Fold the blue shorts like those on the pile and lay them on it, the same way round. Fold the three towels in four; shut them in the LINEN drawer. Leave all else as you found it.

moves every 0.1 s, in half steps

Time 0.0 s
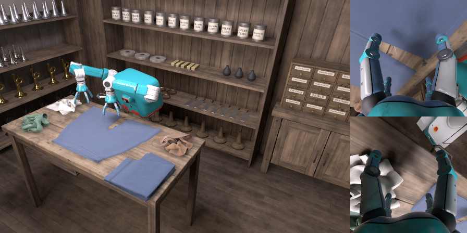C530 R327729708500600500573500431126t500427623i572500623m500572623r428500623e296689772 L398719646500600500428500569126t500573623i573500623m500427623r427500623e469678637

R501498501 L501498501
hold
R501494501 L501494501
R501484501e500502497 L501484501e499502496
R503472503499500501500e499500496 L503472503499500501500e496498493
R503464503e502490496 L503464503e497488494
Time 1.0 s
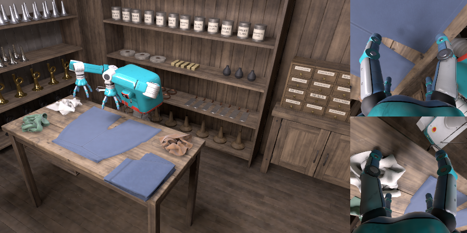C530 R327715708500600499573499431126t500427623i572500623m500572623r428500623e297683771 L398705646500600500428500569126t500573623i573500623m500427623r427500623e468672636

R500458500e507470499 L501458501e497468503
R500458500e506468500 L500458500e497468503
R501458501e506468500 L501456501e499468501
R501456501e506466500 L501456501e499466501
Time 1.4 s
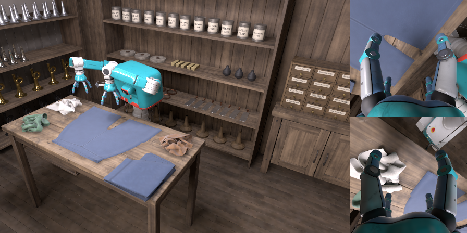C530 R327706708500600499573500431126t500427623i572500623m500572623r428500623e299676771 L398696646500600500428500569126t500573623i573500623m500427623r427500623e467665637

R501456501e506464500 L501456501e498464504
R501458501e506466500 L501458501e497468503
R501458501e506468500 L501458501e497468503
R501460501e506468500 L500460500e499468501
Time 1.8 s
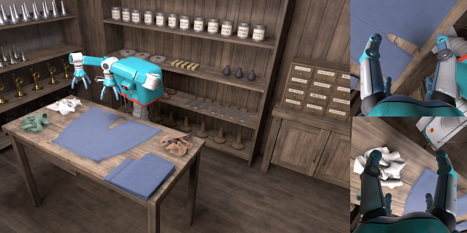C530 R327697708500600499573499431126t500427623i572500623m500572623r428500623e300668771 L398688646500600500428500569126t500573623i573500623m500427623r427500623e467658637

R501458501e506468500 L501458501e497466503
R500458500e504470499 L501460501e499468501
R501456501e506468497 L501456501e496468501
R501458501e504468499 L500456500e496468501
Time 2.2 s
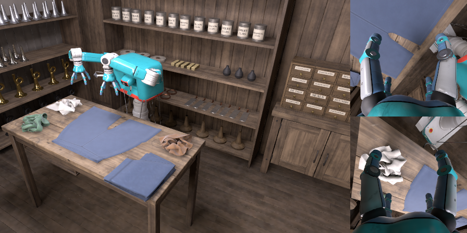C530 R327689708500600499573499431126t500427623i572500623m500572623r428500623e301661771 L398679646500600500428500569126t500573623i573500623m500427623r427500623e466651638

R501460501e504468499 L501458501e496468501
R500460500e506470497 L501460501e496468501
R500462500e504472496 L500464500e497472500
R501470501e503478497 L500472500e499476499
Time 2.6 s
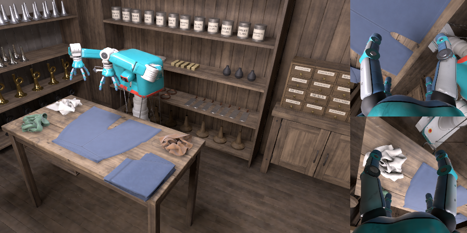C530 R327680708500600499573500431126t500427623i572500623m500572623r428500623e302655771 L398671646499600500428500569126t500573623i573500623m500427623r427500623e465644638

R501482501e502492496 L501482501501500499500e496488498
Le496500498
hold
R501494501500500500500
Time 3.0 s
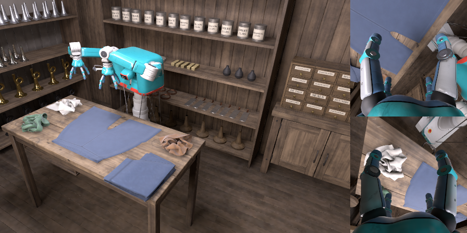C530 R327679708500600499573500431126t500427623i572500623m500572623r428500623e302654771 L398669646500600501428500569126t500573623i573500623m500427623r427500623e465643638

hold
hold
R501482499503502503500e506480497 L509484489496502504500e513490502
R500468497503502506500e511456495 L516470474490502507500e531472507
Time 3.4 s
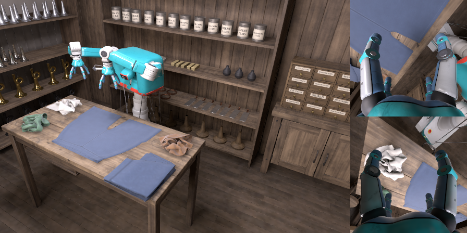C530 R327678708499600500572501431126t500427623i572500623m500572623r428500623e303652770 L398668645499600499428500570126t500573623i573500623m500427623r427500623e466642638

R502450496504504510500e520436495 L528456460487504509500e546454514
R500438494507504513500e529422492 L536444450484506512500e557450520
R499432493508506514500e537418490 L539440445481508515500e557464517
R500432492508506514500e541422491 L539440442480508514500
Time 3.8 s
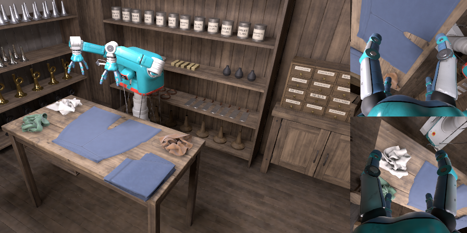C530 R327666706491599505569510429126t500427623i572500623m500572623r428500623e309636769 L405658634490599488431502573126t500573623i573500623m500427623r427500623e477633641

R499432493505506514500e544426491 L537440443481506512500
R499432493505504514500e550430492 L536438442481506515500
R500432494508504514500e556434489 L539440442481506515500
R502432493508506514500e558442486 L539442442480506514500
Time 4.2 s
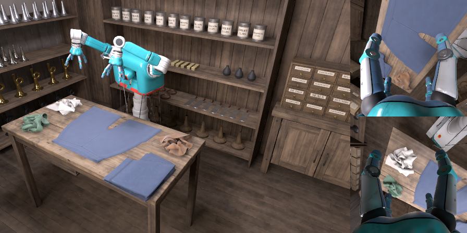C530 R326652705481598511565521427126t500427623i572500623m500572623r428500623e320621766 L412645621479595475434505575126t500573623i573500623m500427623r427500623e486631643

R500432492505506514500e563446485 L537440443480506514500
R499436493505506514500e568450485 L534442446481508512500
R499446496505504511500e563460488 L530452456486506511500
R500460497505502509500e548472490 L522466468488504508500
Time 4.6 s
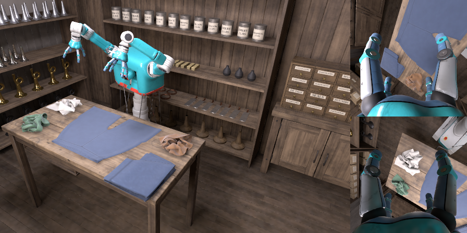C530 R326639703472595516560530426126t500427623i572500623m500572623r428500623e333611763 L419634609469588465438509578126t500573623i573500623m500427623r427500623e491630645

R499478499e526488495 L510480485
Re510496499
R500498503499500501500
R501498501
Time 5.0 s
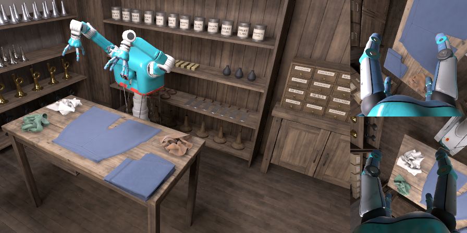C530 R325637703470594517559532426126t500427623i572500623m500572623r428500623e337609763 L420632607467587463438510578126t500573623i573500623m500427623r427500623e491630645

hold
hold
hold
R503496503 L501496501
R503494503 L503494503
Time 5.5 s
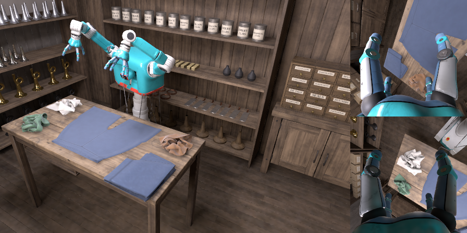C530 R326637703470594517559532426126t500427623i572500623m500572623r428500623e337609763 L420632607467587463438510578126t500573623i573500623m500427623r427500623e491630645

hold
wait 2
Ri502500499r498500499
Ri508500496r492500496
Ri516500491r484500491
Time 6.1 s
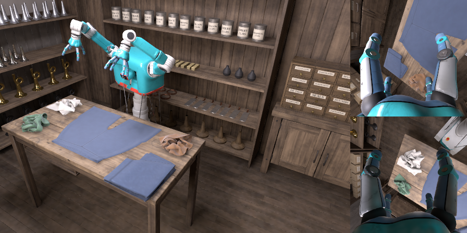C530 R326636703470594517559532426126t500427623i576500621m500572623r424500621e337609763 L420631607467587463438510578126t500573623i573500623m500427623r427500623e491630645

Ri516500491r484500491
Ri514500491r486500491
Ri510500493r490500493
Ri508500494r492500494
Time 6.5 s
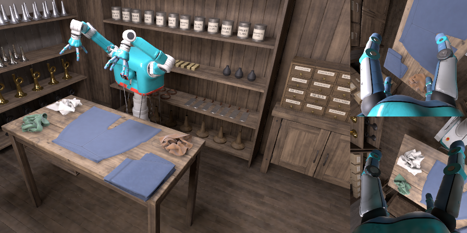C530 R326636703470594517559532426126t500427623i593500611m500572623r407500611e337609763 L420631607467587463438510578126t500573623i573500623m500427623r427500623e491630645

hold
hold
R507506507499500499500
R517516515497500497500e491488522
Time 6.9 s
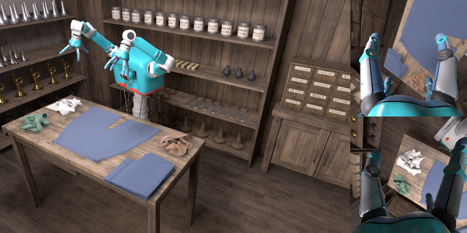C530 R327638704471594516559531426126t500427623i597500608m500572623r403500608e336608764 L420631607467587463438510578126t500573623i573500623m500427623r427500623e491630645

R523526525497502494500e488482534
R532534531496502493500e479484539
R539544535495502491500e472490543
R544552538493502490500
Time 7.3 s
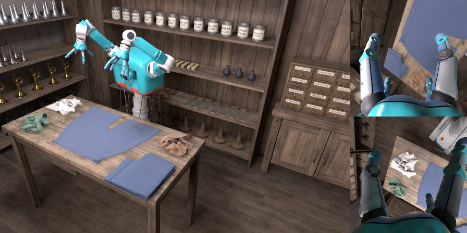C530 R334647710476596514559526424126t500427623i597500608m500572623r403500608e332605772 L420631607467587463438510578126t500573623i573500623m500427623r427500623e491630645

R547554541495502489500
R547552541495502489500
R547554541495502489500
R545552540493502490500
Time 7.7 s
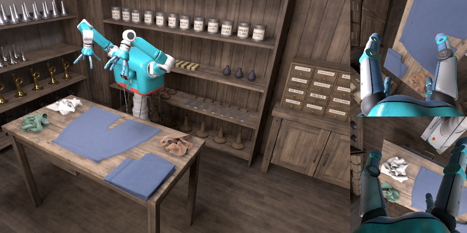C530 R344659719484598510560518422126t500427623i597500608m500572623r403500608e326606780 L420631607467587463438510578126t500573623i573500623m500427623r427500623e491630645

R544552541493500490500
R544552541496500490500
R545554540496502490500
R545554540493502490500
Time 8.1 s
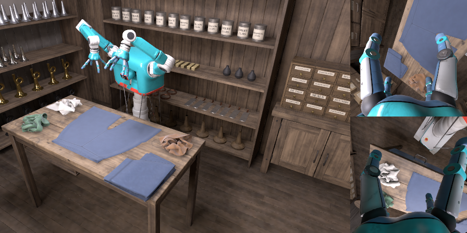C530 R353671727490599506560510421126t500427623i597500608m500572623r403500608e321607785 L420631607467587463438510578126t500573623i573500623m500427623r427500623e491630645

R544552541493502490500
R544550541495502489500
R543548537496502490500e493502507
R536540532496500493500e498500504
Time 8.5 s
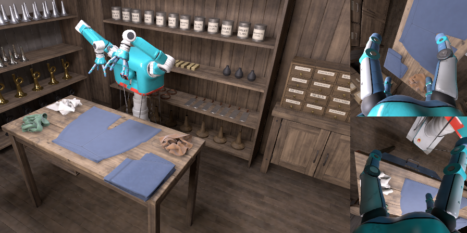C530 R362683735498600502559503420126t500427623i597500608m500572623r403500608e319609787 L420631607467587463438510578126t500573623i573500623m500427623r427500623e491630645

R528528523497500494500e499502501
R519520518497502494500
R510510510
hold
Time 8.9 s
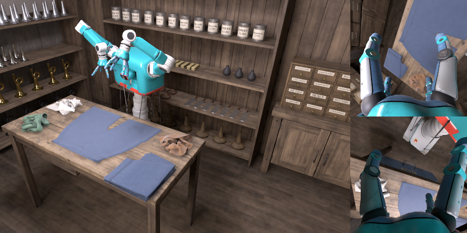C530 R365687738500600500559500419126t500427623i597500608m500572623r403500608e318609788 L420631607467587463438510578126t500573623i573500623m500427623r427500623e491630645

hold
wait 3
Li504500498r496500498
Li511500494r489500494
Li516500491r484500491
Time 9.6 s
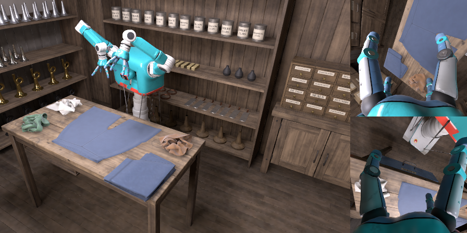C530 R365687738500600500559500419126t500427623i597500608m500572623r403500608e318609788 L420631607467587463438510578126t500573623i578500620m500427623r422500620e491630645

Li519500488r481500488
hold
Li509500493r491500493
hold
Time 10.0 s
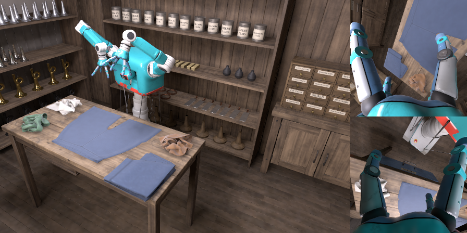C530 R365687738500600500559500419126t500427623i597500608m500572623r403500608e318609788 L420631607467587463438510578126t500573623i594500610m500427623r406500610e491630645

hold
R499500501500504500500t500504500m500496500 L496508504501496499500t500496500m500504500
R494502500500510500500t500512500m500488500 L490520507506492497500t500488500m500512500
R490504501500516500500t500512500 L483534508510490496500m500512500
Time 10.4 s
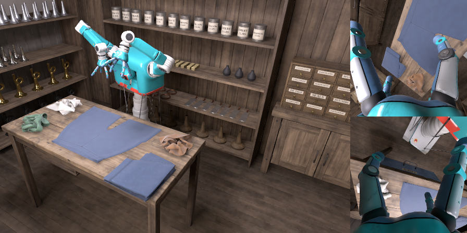C530 R365687738501600500555500416116t500435624i597500608m500565624r403500608e318609788 L419634608470588464435509576117t500565624i596500609m500435624r404500609e491630645

R487506501499522501500t500510499m500490499 L477546508511486495500t500490500m500511500
R484508501499526501500t500507500m500490500 L471558510514482495500t500493500m500511500
R482510501500530500500t500505500m500489500 L468564513517480492500t500494500m500511500
R483510502500532500500t500505500m500488500 L466568513517480492500t500495500m500511500
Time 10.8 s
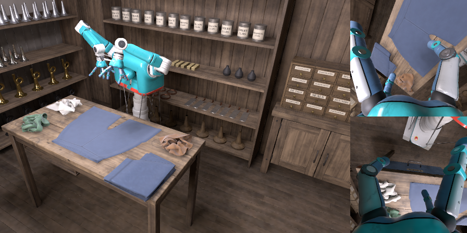C530 R361690738500600500537500407095t500444623i597500608m500553623r403500608e317610789 L412648610479593471426504567095t500556623i596500609m500448624r404500609e486633643

R482512501500532500500t500506500m500489500e503494506 L466568513517478492500t500494500m500511500
R483510502500532500500t500507500m500489500e503494506 L467568515517478492500t500493500m500511500
R483510502500532500500t500508500m500488500 L467568515517480492500t500492500m500512500
R482510501500532500500t500508500m500489500 L467568512519480494500t500492500m500510500
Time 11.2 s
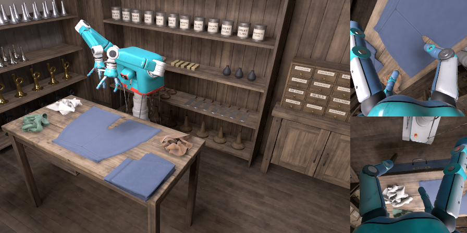C530 R357693738500600500513500401074t500452623i597500608m500540623r403500608e317609791 L405663613489597481416501555074t500548623i596500609m500460624r404500609e478637640

R482512501501532501500t500508500m500495500 L467568512519478494500t500492500m500505500
R483510502499532501500t500507500m500496500 L467568512517480492500t500493500m500504500
R483510502499530501500t500501500 L468564513517480492500
R483508502500528500500t500507499i499500501m500486497r501500501 L471560513516482493500t500493499i499500501m500513497r501500501
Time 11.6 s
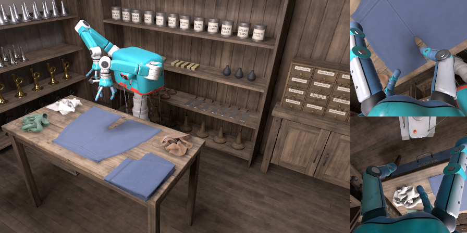C530 R353695738500600500490500401062t500459623i597500608m500535623r403500608e316610792 L398679616497600493409500541061t500540623i596500609m500465624r404500609e469642638

R487508501500524500500t500504500i499500500m500499500r501500500 L476552509511484495500t500497500i501500500m500501500r499500500
R490504501500518500500t500505500 L481538506510488496500t500497499m500503499
R494502503500512500500t500503500i501500499r499500499 L487524507507492499500t500497500m500495501
Ri502500498r498500498e506494500 L494512505504496499500
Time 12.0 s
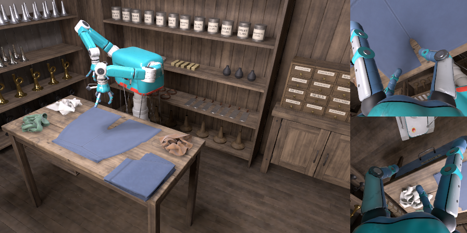C530 R350697738500600500477500403055t500465623i594500611m500533623r406500611e316610792 L394687617500600500406500533054t500535623i596500609m500468623r404500609e464646637

Ri502500498r498500498
Ri503500497r497500497
hold
Ri503500497r497500497
Ri503500497r497500497
L503496500
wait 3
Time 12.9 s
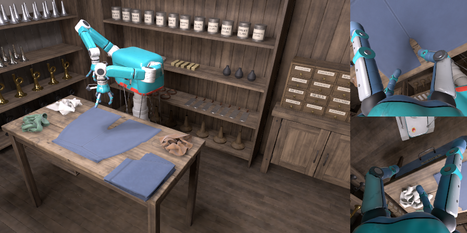C530 R351697738500600500478500403055t500465623i593500611m500534623r407500611e317609792 L394687617500600500406500533055t500534623i595500610m500466623r405500610e463647637

R501498501500502500500 B500500502
B500500507
B500500515
B500500524
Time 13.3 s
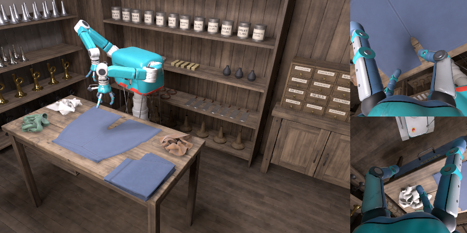C530 R351697736500600500479500402055t500465623i593500611m500534623r407500611e316609791 L398687616500600500405500531055t500534623i595500610m500466623r405500610e465647638

L504496502 B500501531
B500502537
R500498497 B500503543
L501498499 B500505550
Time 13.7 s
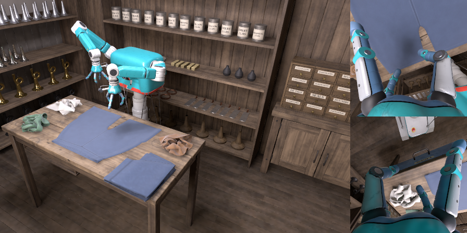C530 R355697728500600500491500400055t500465623i593500611m500534623r407500611e313609779 L415687615500600500402500520055t500534623i595500610m500466623r405500610e478647643

B500506556
B500508560
L501498501 B500510564
R500498500500498500500 B500513569
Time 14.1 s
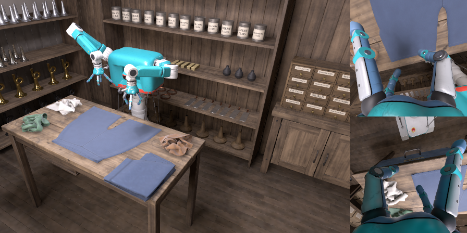C530 R362697715500600500510500401055t500465623i593500611m500534623r407500611e312609758 L443687616500600500400500501055t500534623i595500610m500466623r405500610e499647655

L503498500500498500500 B500515572
B500518573
R500498500 B500520575
B501523579
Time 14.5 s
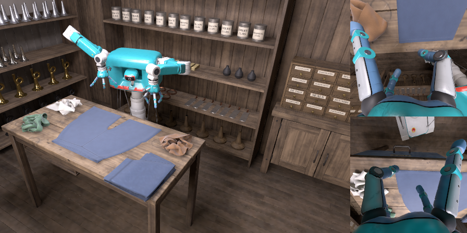C530 R373697702500600500533500406055t500465623i593500611m500534623r407500611e315609733 L475687624500600500403500477055t500534623i595500610m500466623r405500610e520647674

B502525581
B503528581
L500498500 B504531579
R503498500 B505534575
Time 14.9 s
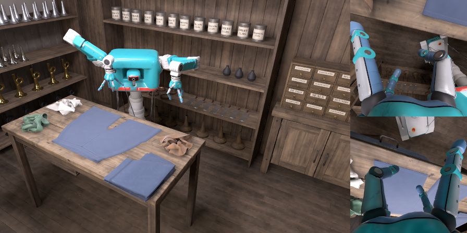C530 R391697690500600500558500418055t500465623i593500611m500534623r407500611e326609705 L511687642500600500413500451055t500534623i595500610m500466623r405500610e540647703

R503498500 B506536565
B506539557
B505542553
B504544548
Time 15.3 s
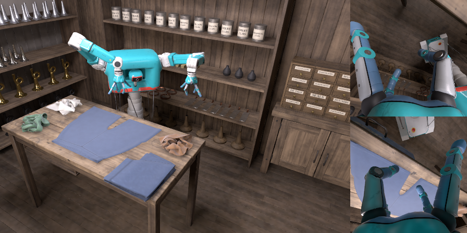C530 R409697682500600500575500434055t500465623i593500611m500534623r407500611e343609680 L536687663500600500426500433055t500534623i595500610m500466623r405500610e550647730

L499498499 B503547544
B503549539
B503551533
B502553529
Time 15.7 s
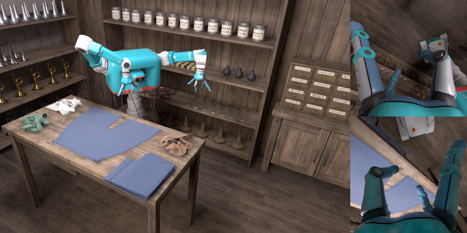C530 R423697678500600500585500448055t500465623i593500611m500534623r407500611e359609664 L551687682500600500439500421055t500534623i595500610m500466623r405500610e554647751

B501555522
B501557515
B500558512
L501496501 B500559504
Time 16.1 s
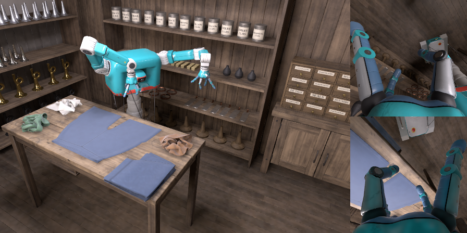C530 R430697677500600500589500455055t500465623i593500611m500534623r407500611e369609657 L558687691500600500446500416055t500534623i595500610m500466623r405500610e554647762

L497498500500502500500 B499560500
L499496501 B499560497
B503560495
B512560496
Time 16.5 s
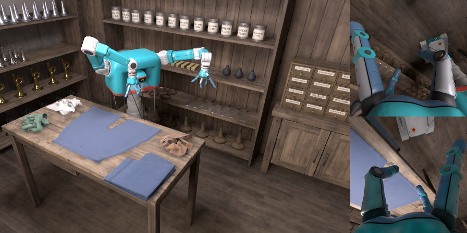C530 R433696676501600500591499458055t500465623i593500611m500534623r407500611e372609654 L560686694500600500448500415055t500534623i595500610m500466623r405500610e555647764

R501500499500502500500 B525560486
B537559481
L500500494 B546558480
B553557479
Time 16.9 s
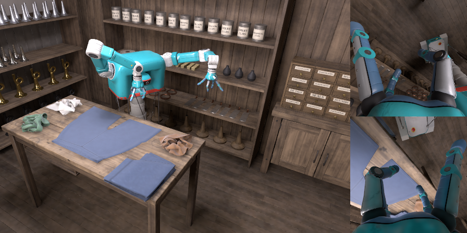C530 R444697660501600500591499458055t500465623i593500611m500534623r407500611e382609640 L572687679500600500449500414055t500534623i595500610m500466623r405500610e564647753

B559556478
B561555478
B562554478
B560553478
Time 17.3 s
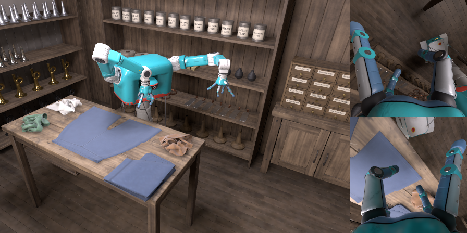C530 R460697638500600500591500458055t500465623i593500611m500534623r407500611e398609618 L587687657500600500449500414055t500534623i595500610m500466623r405500610e579647731

B555552477
B547551477
R497496503 B538551477
L497496503 B527551477
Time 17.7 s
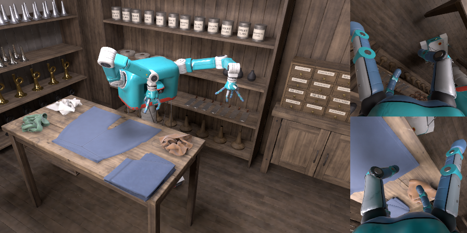C530 R471697622500600500591500458055t500465623i593500611m500534623r407500611e410609601 L599687642500600500449500414055t500534623i595500610m500466623r405500610e591647714

B515551476
L496494504499500499500
hold
hold
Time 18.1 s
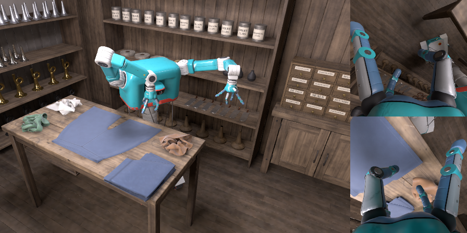C530 R468697620501600500588499453055t500465623i593500611m500534623r407500611e407609601 L596686632500600500444500417055t500534623i595500610m500466623r405500610e594647703

L503498503
hold
hold
hold
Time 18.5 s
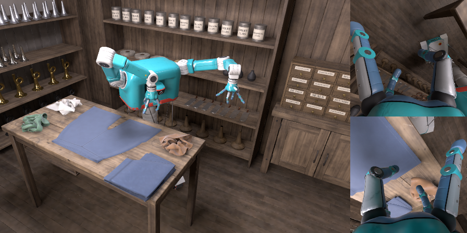C530 R470697620501600500589500455055t500465623i593500611m500534623r407500611e409609600 L598687635500600500446500416055t500534623i595500610m500466623r405500610e594647707

hold
hold
hold
R501514501 B500500500
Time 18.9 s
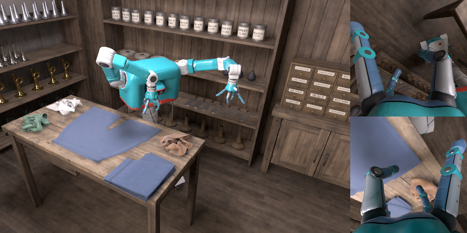C530 R470697620501600500589499455055t500465623i593500611m500534623r407500611e409609600 L598687635500600500446500416055t500534623i595500610m500466623r405500610e594647707

R504534502
R508556500500502500500 L500498503
R516572499 L505498509500498500500
R514576503e563528488
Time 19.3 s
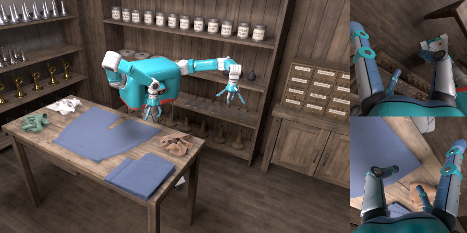C530 R473711620500600500589500454055t500465623i593500611m500534623r407500611e417614597 L598687635500600500447500415055t500534623i595500610m500466623r405500610e595647707

R511578500500502500500 L497496503
R511578498500504500500 L496498496500502500500
R511574498500504500500
R508560500
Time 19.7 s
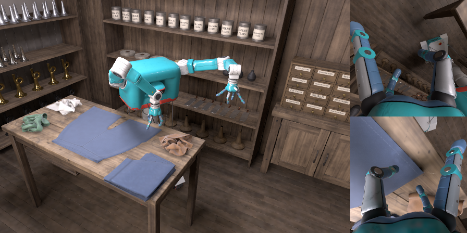C530 R475728619500600500588501452055t500465623i593500611m500534623r407500611e430622594 L598687635500600500446500416055t500534623i595500610m500466623r405500610e594647707

R504542502499502499500e531524498 L497496500
R500520500e518510502
R500504500
hold
